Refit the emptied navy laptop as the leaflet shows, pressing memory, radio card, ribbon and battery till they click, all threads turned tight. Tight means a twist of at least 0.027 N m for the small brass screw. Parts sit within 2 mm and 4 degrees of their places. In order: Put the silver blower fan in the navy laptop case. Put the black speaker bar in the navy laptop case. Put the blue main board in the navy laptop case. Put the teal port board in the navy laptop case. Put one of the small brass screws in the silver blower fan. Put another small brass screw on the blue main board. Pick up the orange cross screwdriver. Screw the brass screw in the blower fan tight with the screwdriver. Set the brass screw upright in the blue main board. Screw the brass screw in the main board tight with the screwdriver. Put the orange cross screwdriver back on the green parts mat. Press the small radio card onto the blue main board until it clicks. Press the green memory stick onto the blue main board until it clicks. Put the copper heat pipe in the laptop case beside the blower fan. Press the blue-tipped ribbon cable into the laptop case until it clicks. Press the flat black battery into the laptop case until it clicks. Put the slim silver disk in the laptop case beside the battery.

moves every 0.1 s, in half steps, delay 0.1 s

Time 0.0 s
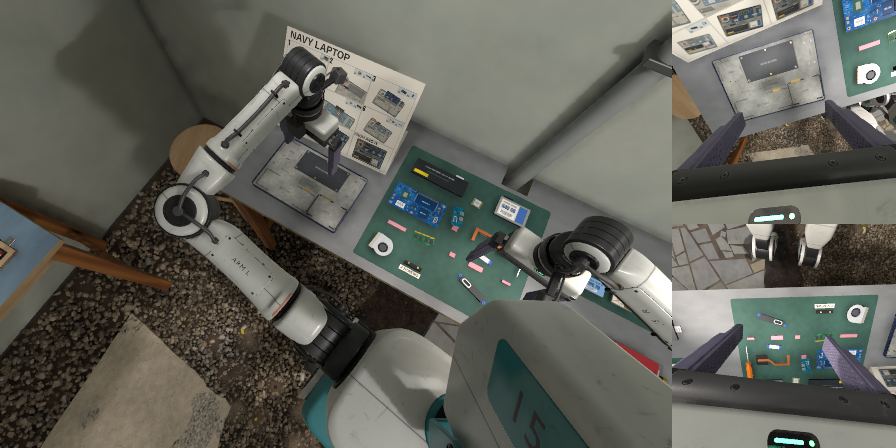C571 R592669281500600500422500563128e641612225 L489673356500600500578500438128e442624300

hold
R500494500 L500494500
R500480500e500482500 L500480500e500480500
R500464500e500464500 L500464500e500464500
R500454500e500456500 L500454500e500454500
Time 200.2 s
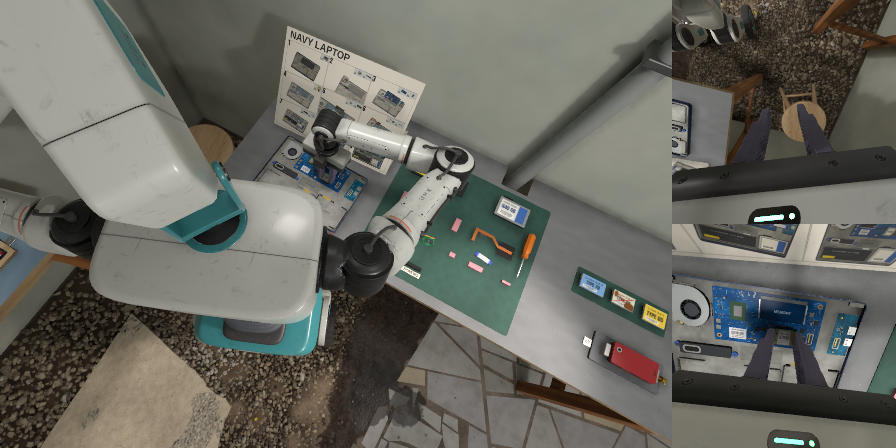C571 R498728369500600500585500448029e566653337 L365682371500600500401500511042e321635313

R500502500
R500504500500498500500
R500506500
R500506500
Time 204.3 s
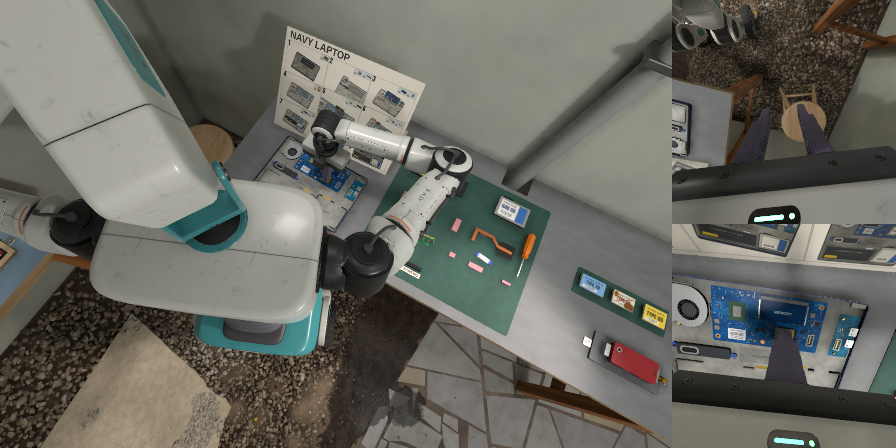C571 R498728370500600500586500448000e566654338 L364682371500600500401500511042e321635313

R535454478500496500540
R560468463500496500540
R579486448500496500540
R587496443500494500540
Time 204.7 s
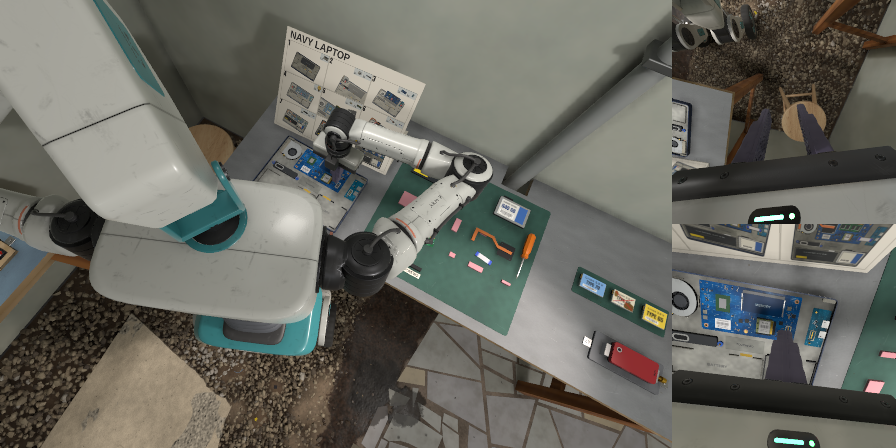C571 R508721363500600500587500451004e573650331 L364682371501600500401501511042e321635313

R587498443500494500540
R587500443498494500540
R587500443498494500523
R587502443498496500500
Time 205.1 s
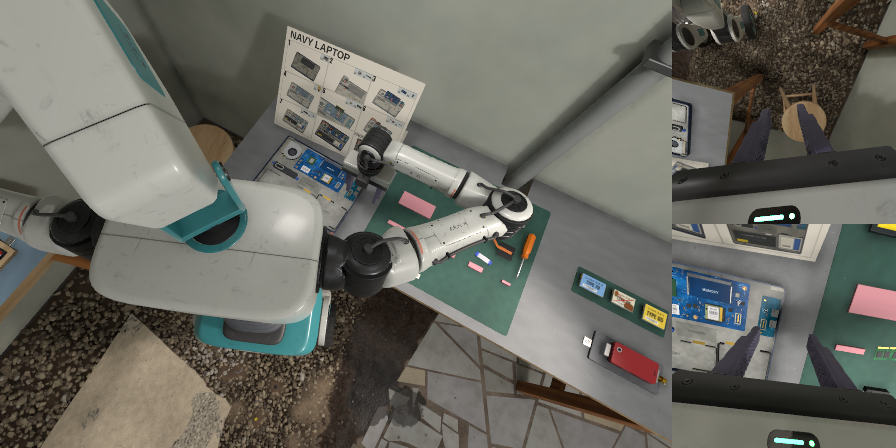C571 R528720351499600500589501455078e587646310 L365681371501600500401501511042e321635313

R587502443498496498500
R587500443500494498500
R587500443500494500500
R589500443498496500500
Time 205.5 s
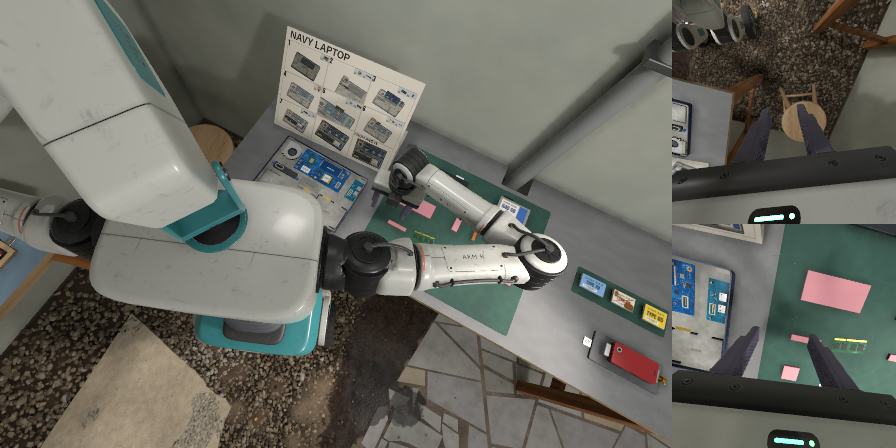C571 R547720338499600500591501458078e594639284 L365682371501600500401501511042e321635313

R587500443498496498500
R583502445500494498500e479474407
R577506450500494500500
R560512461500496500500
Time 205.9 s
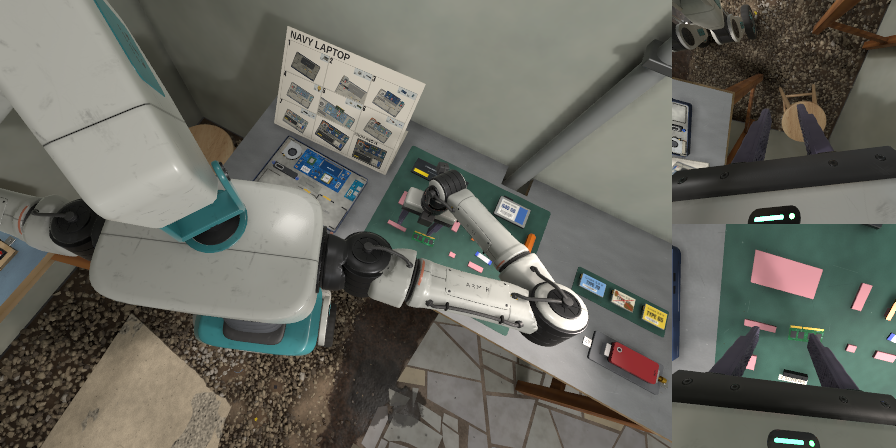C571 R566721326499600500592501462078e591632260 L365682371501600500401501511042e321635313

R544518472498496498500
R523514487
hold
R500500500500500500500
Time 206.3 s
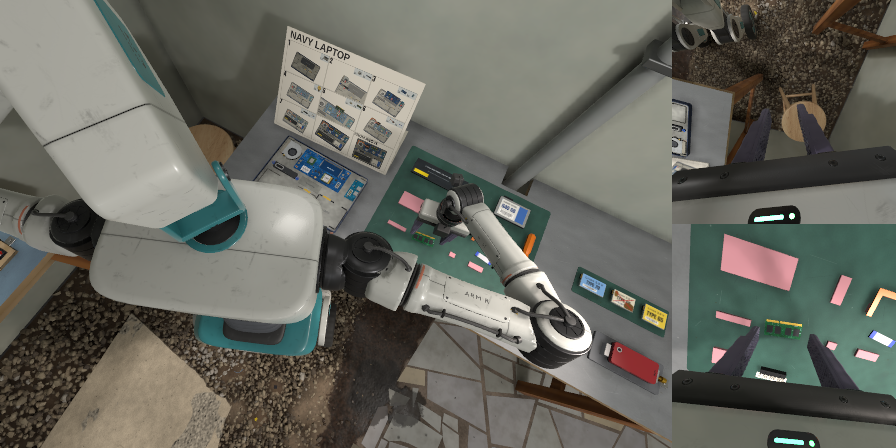C571 R574723321500600500593500464078e588629252 L365682371501600500401500511042e321635313

hold
R500500500
R500504500
R498522502
R496538504
R498538502
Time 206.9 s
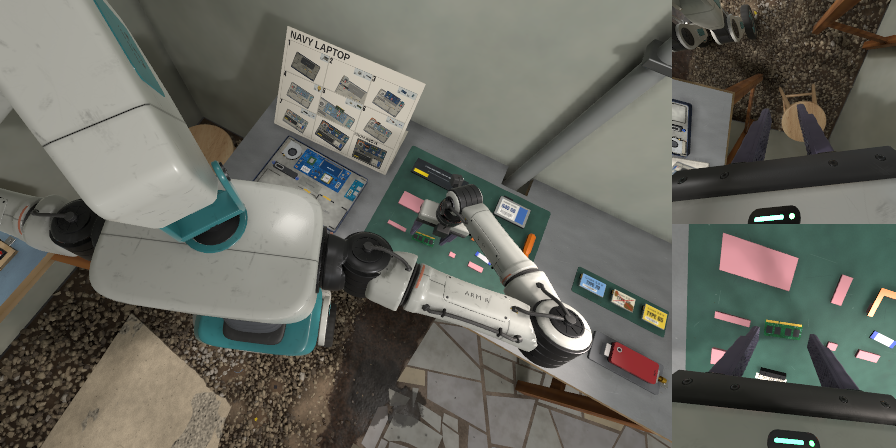C571 R573725321500600500593500464078e588629253 L365681371501600500401500511042e321635313

R500528500
R500518500
R500512502
hold
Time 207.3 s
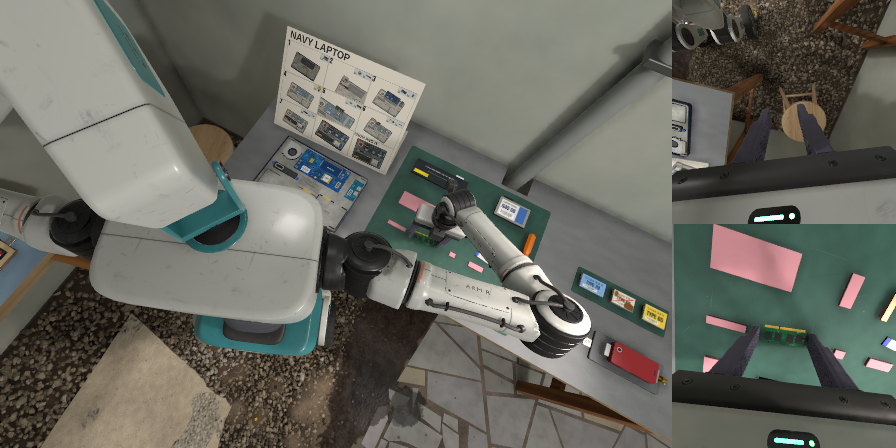C571 R573732321500600500593500464078e590630257 L365681371500600500401500511042e321635313

hold
hold
R500502500500500500480
hold
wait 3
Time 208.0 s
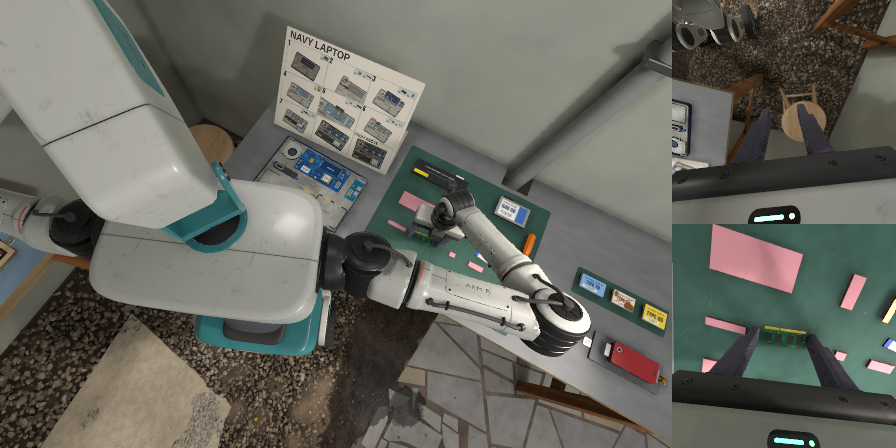C571 R573732322500600500593500464078e590630257 L364682371501600500401500511042e321635313

hold
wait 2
R500492498
R498480500
R494458506500502500500
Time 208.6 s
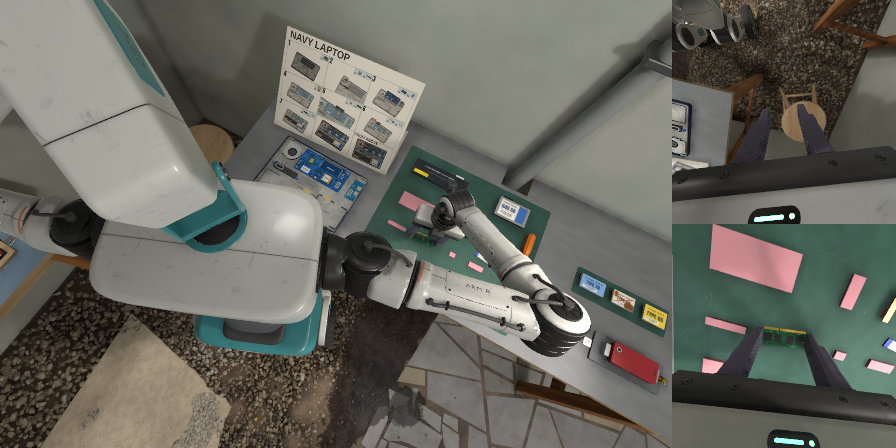C571 R573732321500600500593500464067e590630257 L365682371500600500401500511042e321635313

R483442513
R460448532500504500500
R435464552500504500500
R422482564500504500500
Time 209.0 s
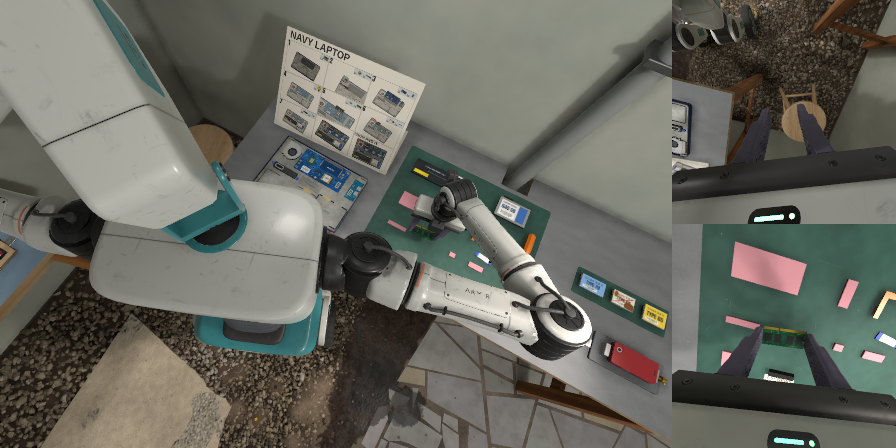C571 R569722325500600500593500462067e590630257 L364681370500600500401500511042e321635313

R418494565500506500500
R418500565500506502500
R418500567500504502500e503528616
R418502565500504500500e491524618
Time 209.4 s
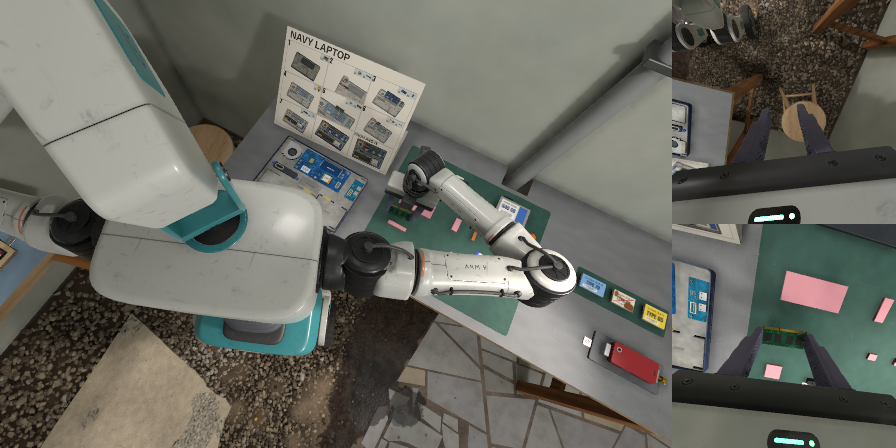C571 R551719339500600500591500459067e594638279 L365681371500600500401500511042e321635313

R420500566502504500500
R418502565500506500500
R418500567500506500500
R418500565502504500500 L500500500
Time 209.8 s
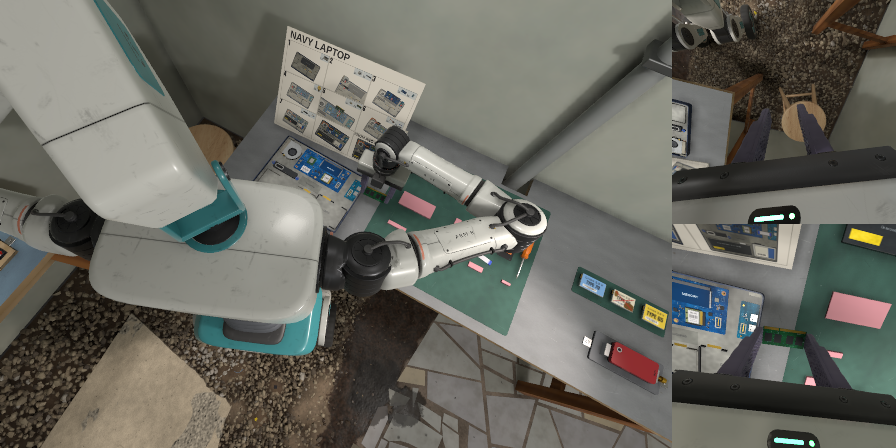C571 R533719354500600499589499455067e589643305 L365681371500600500401500511042e321635313

R418498565502504502500
R418500565502504502500
R420504564502504500500
R429516558502504500500
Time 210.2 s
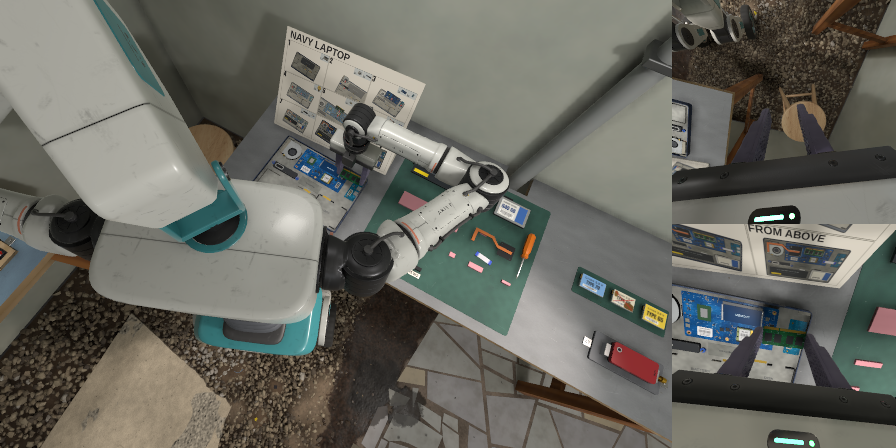C571 R515719368500600499588500452067e577648327 L365681371500600500401500511042e321635313

R441526549502506500500
R464536528
R485538511e483512511
R496524504500500502500
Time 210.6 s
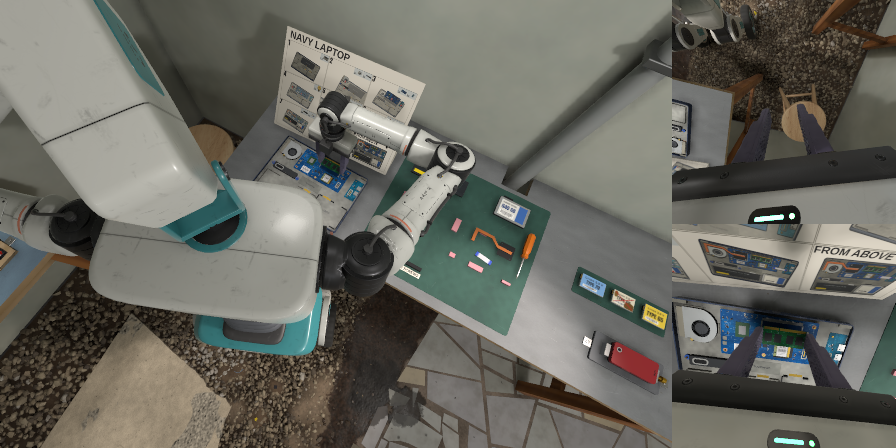C571 R502724378501600500586499449067e565652339 L364682371500600500401500511042e321635313

hold
R500500500
hold
hold
hold
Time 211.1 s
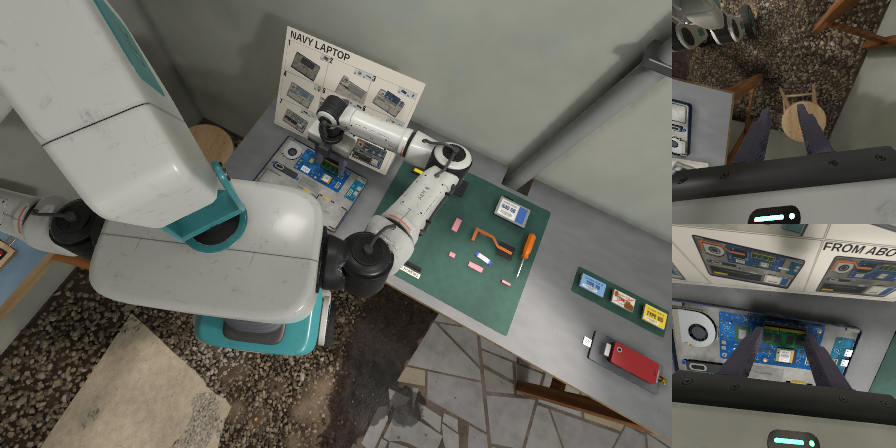C571 R502728379500600500586500449067e565652339 L365681371500600500401500511042e321635313

R500502500500502500500
R500504498
R500506498
R500504500
R500504502
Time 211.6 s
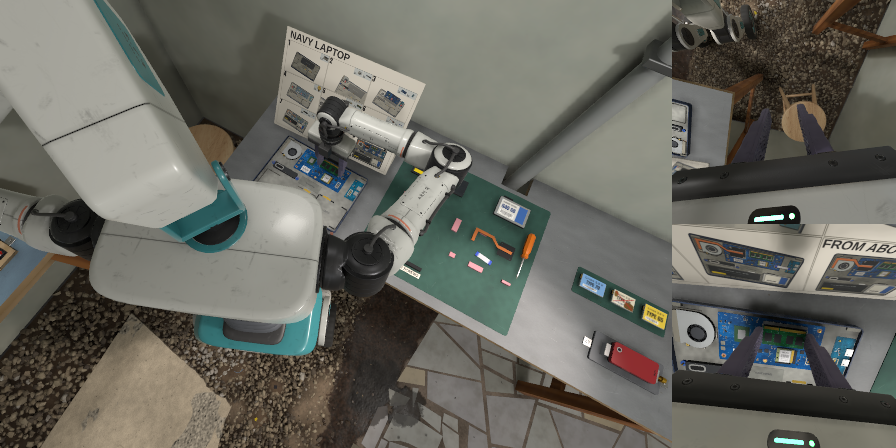C571 R502728378500600500586500448067e565653339 L365681371500600500401500511042e321635313

R500504500
hold
hold
hold
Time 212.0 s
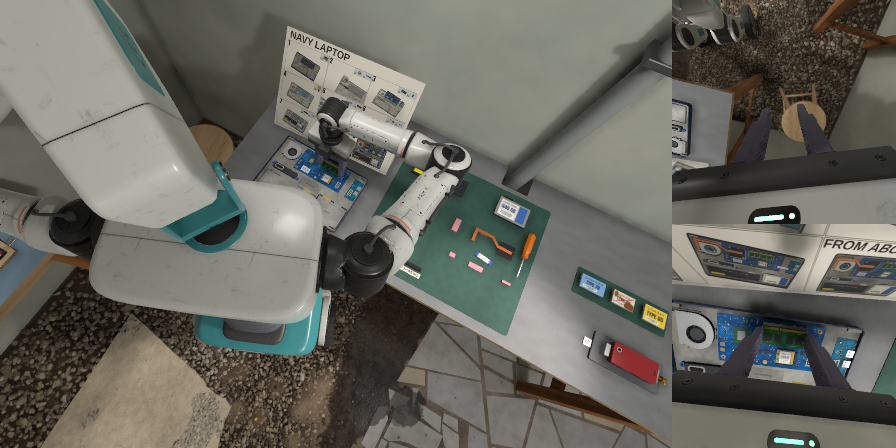C571 R502729378500600500586500448067e565653339 L365681371500600500401500511042e321635313

hold
R500502498
hold
hold
R500502498500500500510
R500502498500500500505
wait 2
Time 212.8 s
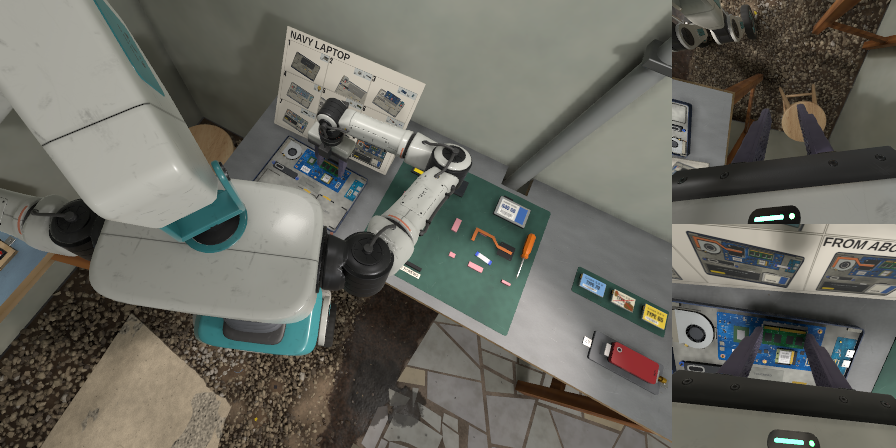C571 R502729378500600500586500448067e565653339 L365682371500600500401500511042e321635313

hold
hold
R500498500
R500490500
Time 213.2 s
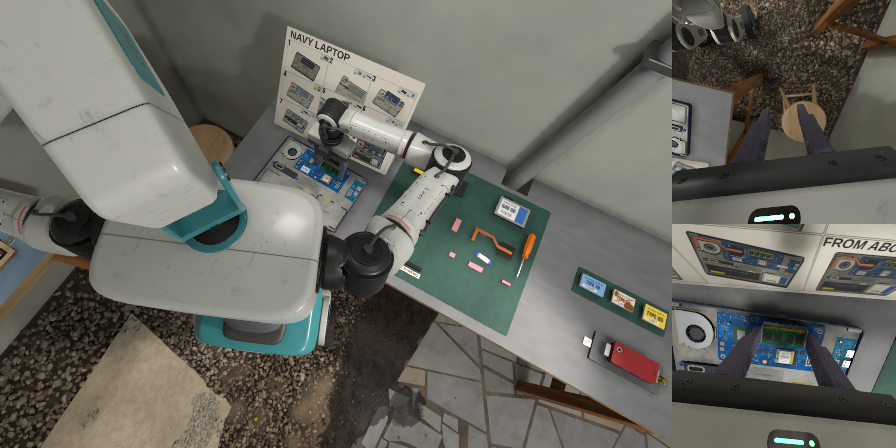C571 R502729378500600500586500448072e565653339 L365682371500600500401500511042e321635313

R500488502500500500460
R500492502502500500460
R500498500502500500460
R500500500500500500469
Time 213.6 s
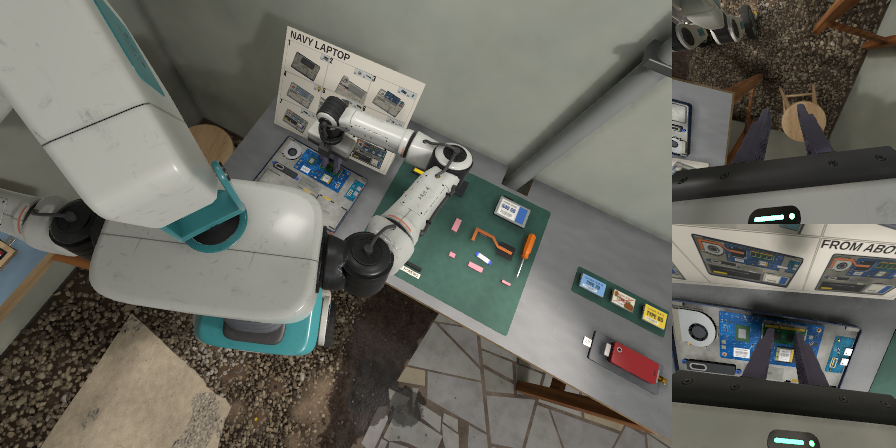C571 R502727378500600501586500448032e565652338 L365681371500600500401500511042e321635313

R500500500
hold
hold
hold
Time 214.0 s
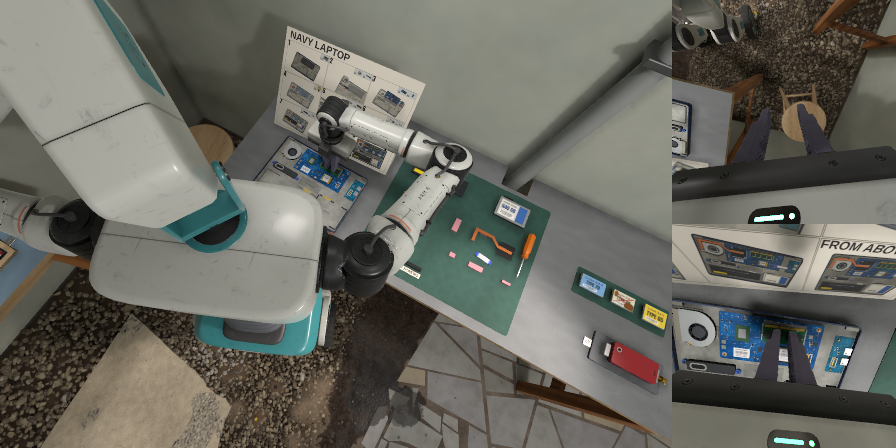C571 R502727378500600500586500448002e565652339 L365681371500600500401500511042e321635313

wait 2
R500502500
R498506498
R498510496
R498510498
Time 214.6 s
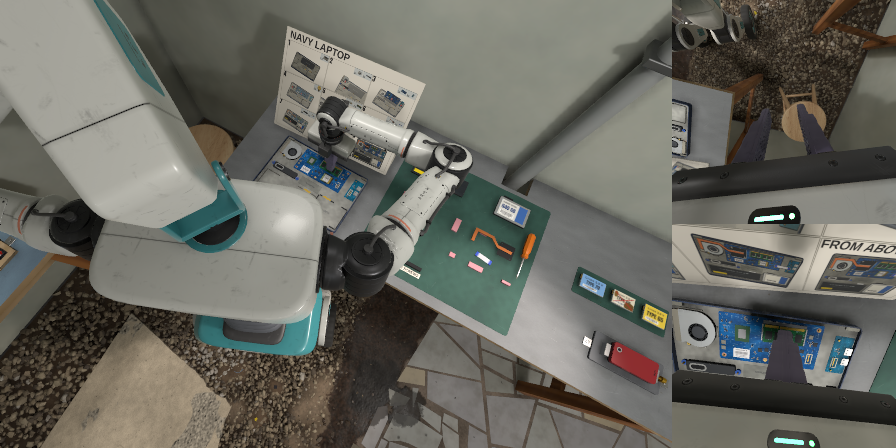C571 R502728378500600500586500448000e565652339 L365681371500600500401500511042e321635313

R500508500
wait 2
R500510498
R500514498
R500520498
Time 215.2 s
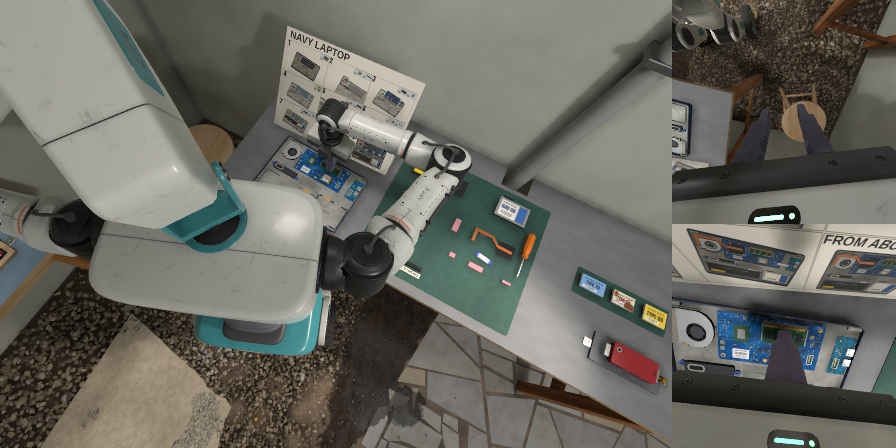C571 R501729378500600500586500448000e565653339 L365681370501600500401500511042e321635313

R500524498
R500530498
R500534498
hold
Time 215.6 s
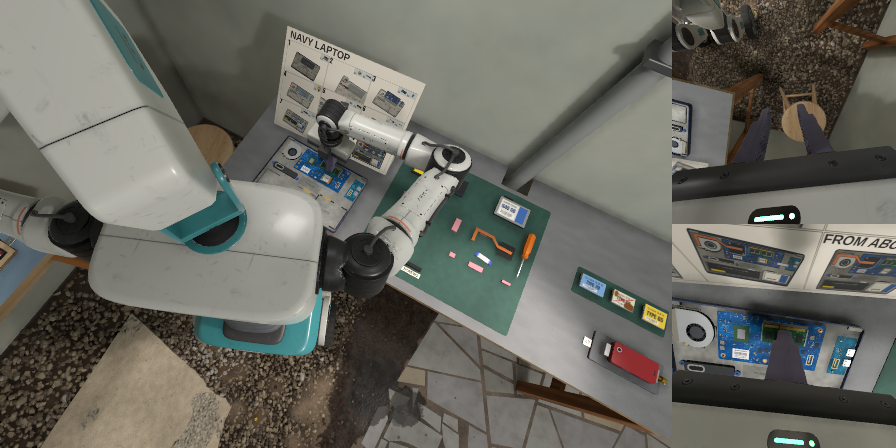C571 R501729378500600501586500448000e565653338 L364681370501600500401500511042e321635313

hold
R500522498
R500510498
R500496498
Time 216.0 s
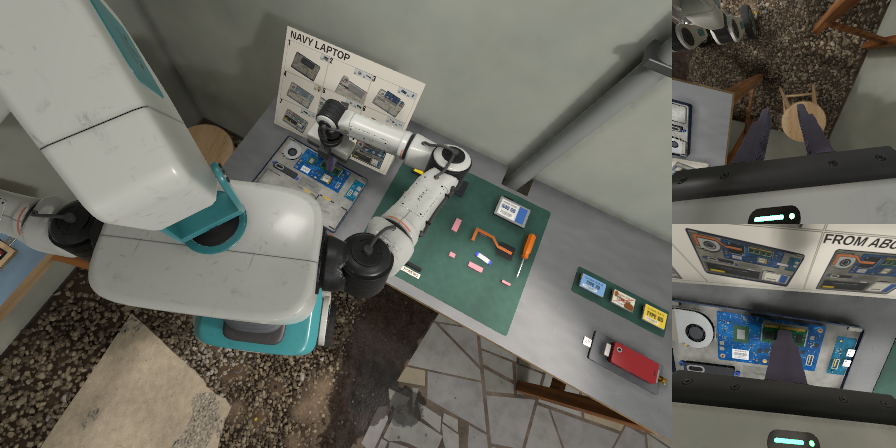C571 R501729378500600501586500448000e565653339 L364682370500600500401500511042e321635313

R502482498
R517464491500488502500
R537456482500478500519
R566468468500472500500
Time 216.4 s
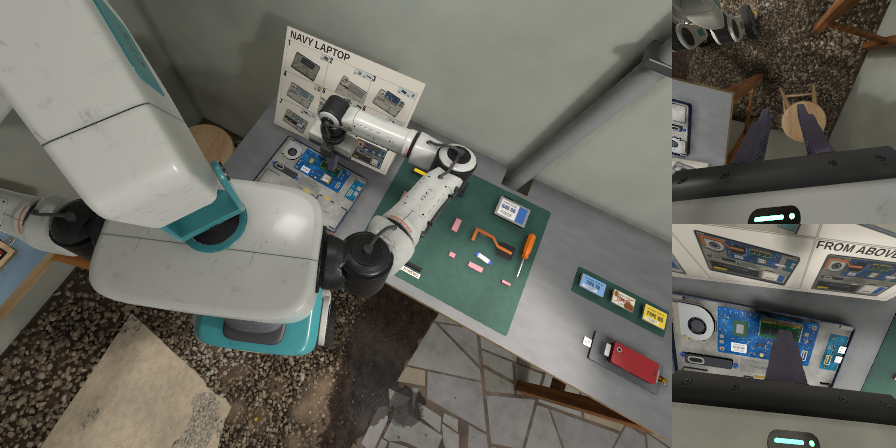C571 R504724377500600500588500453000e567651337 L364681371501600500401501511042e321635313

R587484457500470500500
R595494453500468500500
R593500453498468500500
R593502453498470500500
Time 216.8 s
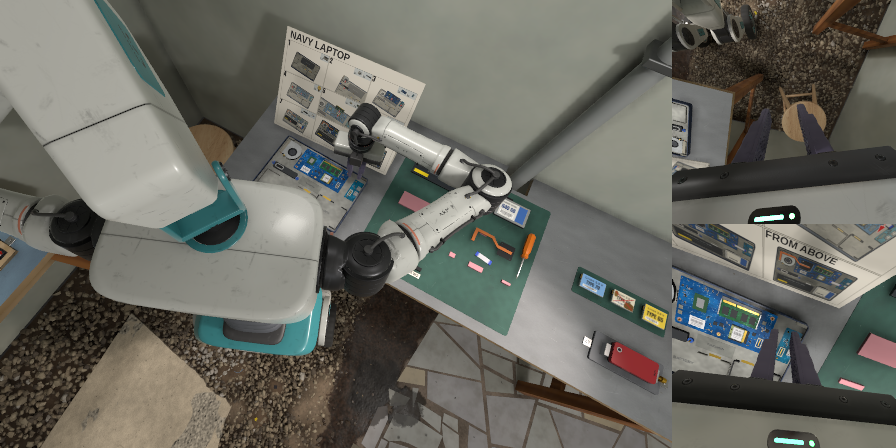C571 R523720367500600501597501475019e580647323 L365681371501600500401501511042e321635313

R595502453500470500500
R595500451500468500500
R595500453498468498500
R595500453498470498500
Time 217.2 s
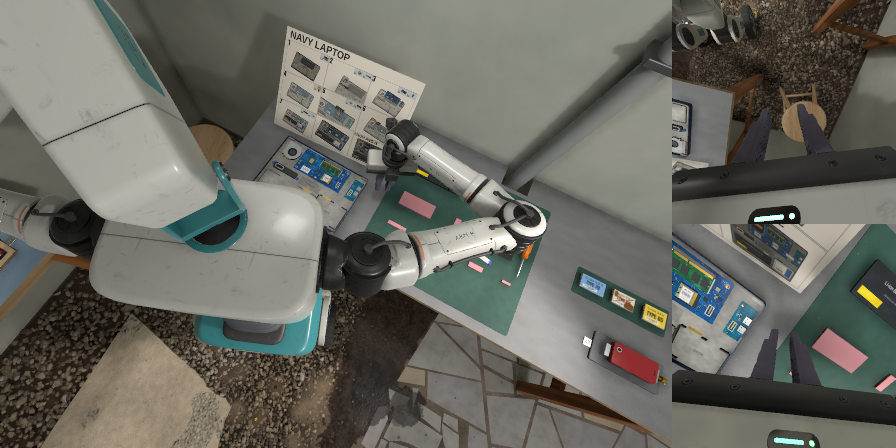C571 R543720357499600501600501498019e590643302 L365681371501600500401501511042e321635313

R595502453500470500500
R595502453500468500500
R595500453500468498500
R595500453500468498500
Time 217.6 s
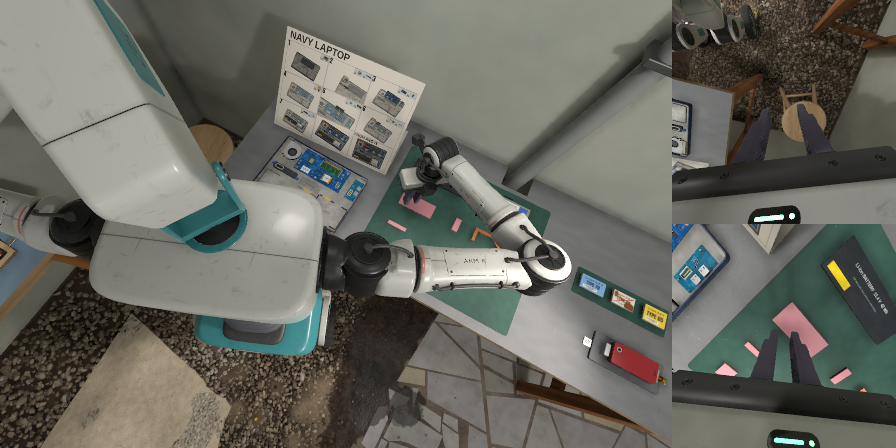C571 R565721347499600500598501522019e594638281 L365681370501600500401501511042e321635313

R593500453498468500500
R595500453498468500500e491486441
R595500453500468500500e489490443
R595500453500470498500e489492451
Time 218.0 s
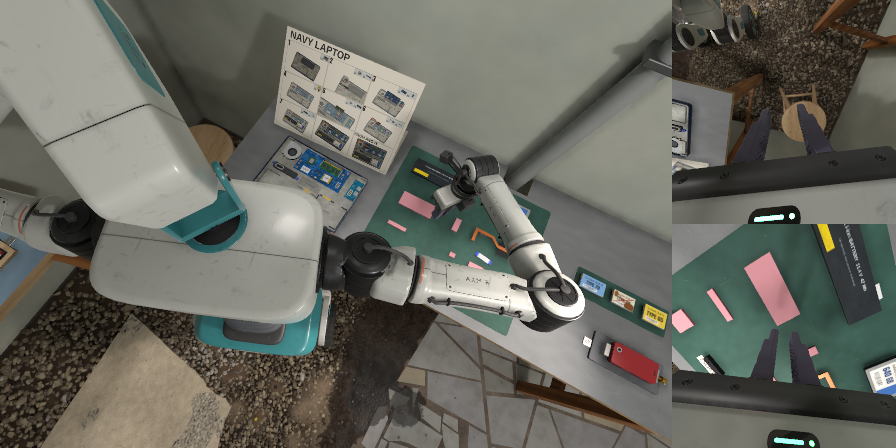C571 R585721336499600500590501544019e592634266 L365682371501600500401501511042e321635313

R595500453500470498500
R593502453500468500500
R595500453500468500500
R595500453500468498500
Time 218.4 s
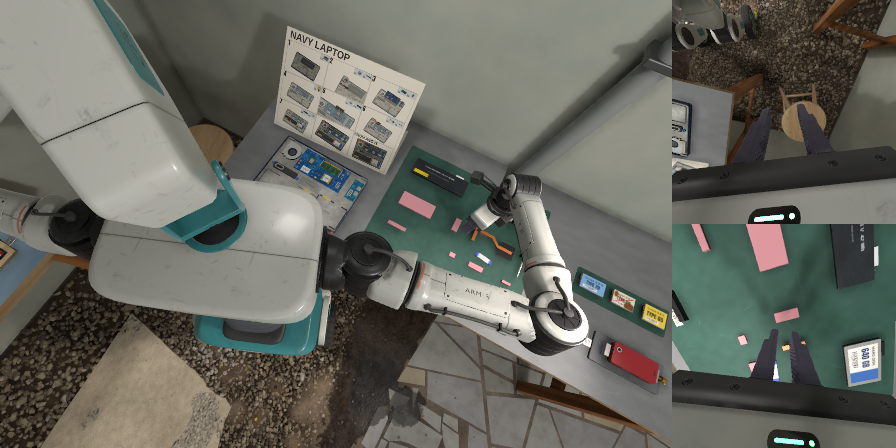C571 R606721326499600500577501564019e590632257 L365682371501600500401500511042e321634313

R593500453500468498500
R591502455498468498500e500508498
R584506459498468498500
R566512470500472498500
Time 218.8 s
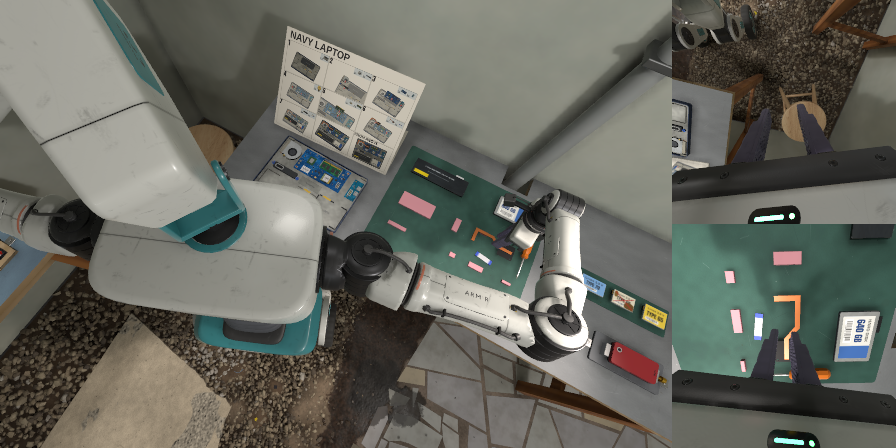C571 R629721315499600500558500582019e589632255 L365681371501600500401501511042e321634313

R543518476500478498500
R523512489500486498500
hold
hold
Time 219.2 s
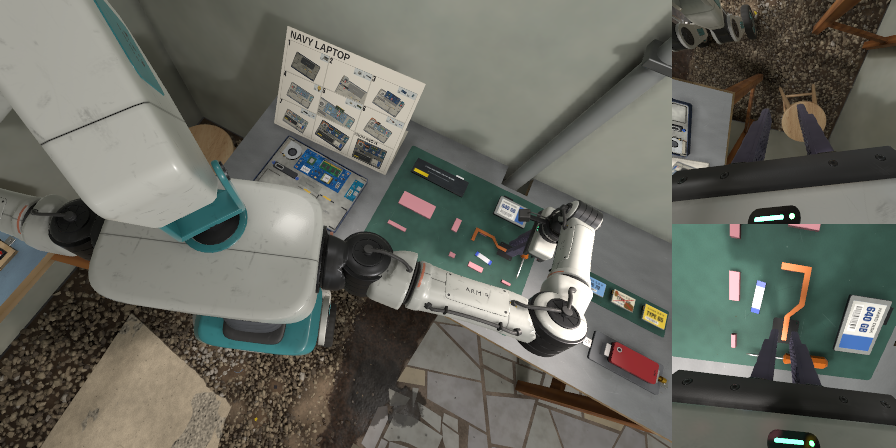C571 R635723312500600500548500588019e590632256 L365681371501600500401500511042e321634313

hold
hold
hold
R500500502
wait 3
R500514500
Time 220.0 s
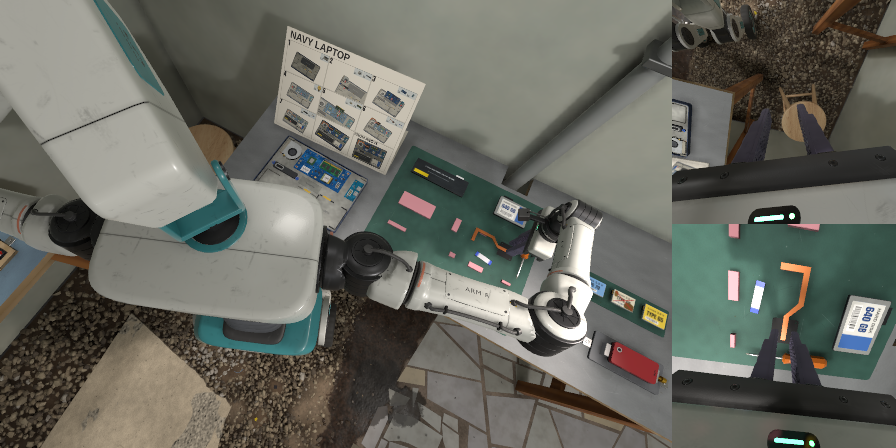C571 R635723312500600500548500588019e590632257 L365681371500600500401500511042e321634313

R500528502
R500530500
R500522500
R500516500
